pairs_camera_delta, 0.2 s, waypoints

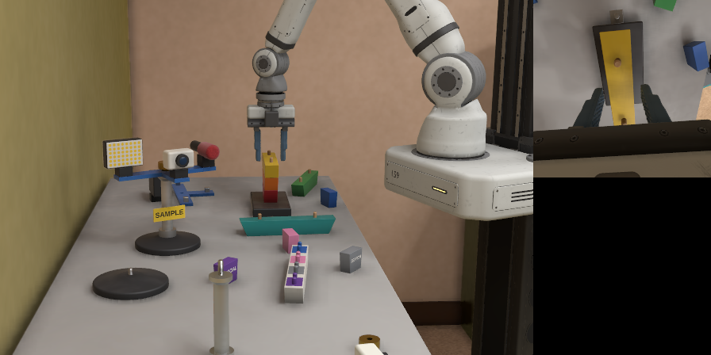R 10 -53 2017, 0 97 23, 100 -1 5, 48. Base. Camera 533, 0 -97 -22

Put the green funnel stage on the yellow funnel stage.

position x=+6 y=-31 z=+15 rotation rx=+0.0 ry=+1.5 rz=+0.3 grip=+6 | base forward=+0 left=+0 turn_left=+0.0
